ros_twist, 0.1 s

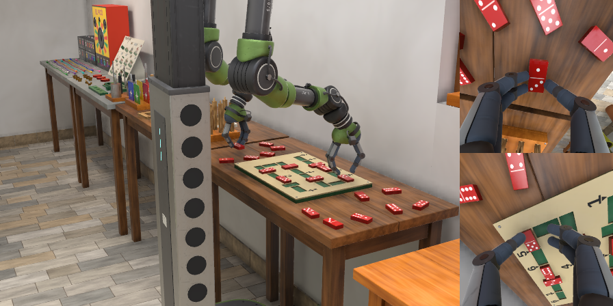R 379 -132 865, 0 1 -100, -98 21 0, 35, tips 0 -26 145, 12 25 147, -12 26 147. L 206 363 844, 3 4 -100, -97 -24 -4, 23, tips 0 20 145, 12 -19 147, -12 -19 147. Base. Camera -585 -1649 1452, 34 90 -29, 93 -36 -2

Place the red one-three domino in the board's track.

right_twist: {linear: {x: -0.103, y: -0.133, z: 0.001}, angular: {x: -0.02, y: 0.00, z: -1.47}}
right_gripper: {position: 0.036}
right_thumb: {thumb_x: 0.000, thumb_y: 0.000, thumb_z: 0.000}
right_index: {index_x: 0.000, index_y: 0.000, index_z: 0.000}
right_middle: {middle_x: 0.000, middle_y: 0.000, middle_z: 0.000}
left_twist: {linear: {x: 0.130, y: -0.230, z: 0.043}, angular: {x: -0.03, y: -0.25, z: -0.12}}
left_gripper: {position: 0.007}
left_thumb: {thumb_x: 0.000, thumb_y: 0.000, thumb_z: 0.000}
left_index: {index_x: 0.000, index_y: 0.000, index_z: 0.000}
left_middle: {middle_x: 0.000, middle_y: 0.000, middle_z: 0.000}
cmd_vel: {linear: {x: 0.000, y: 0.000}, angular: {z: 0.00}}
